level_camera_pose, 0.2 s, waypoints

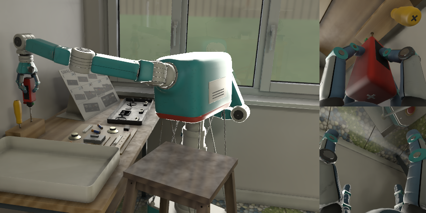R 225 738 1810, 0 100 -3, -88 2 48, 126, tips 0 -73 123, 72 0 123, 0 72 123, -72 0 123. L -582 338 1343, -2 100 0, -18 0 -98, 35, tips 0 23 122, 25 0 122, 0 -25 122, -23 0 122. Base. Camera 1291, 1 29 96, 100 -3 0
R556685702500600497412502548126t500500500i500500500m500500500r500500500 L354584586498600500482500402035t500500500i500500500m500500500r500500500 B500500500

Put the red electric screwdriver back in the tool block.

R556685702500600496412502548126 L355595586498600500481500402020t500465474i454500461m497547460r544500461
